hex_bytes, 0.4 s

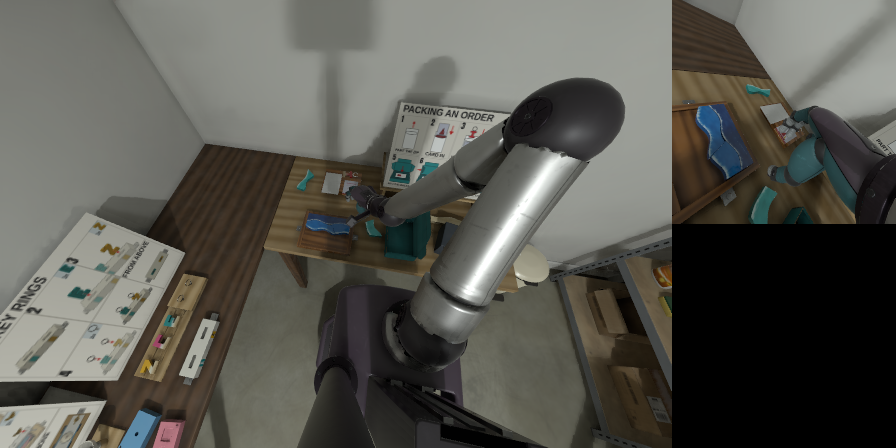R 68 679 437, -10 98 18, -41 -20 89, 56, tips 15 11 125, 24 82 126, 6 82 125, -10 40 66, -21 39 59. Base. Camera 1632, 0 88 48, 100 0 0

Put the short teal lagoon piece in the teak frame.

6FA7608AE8E0706E0F699800800800800800800800800800800800800800800800800800800
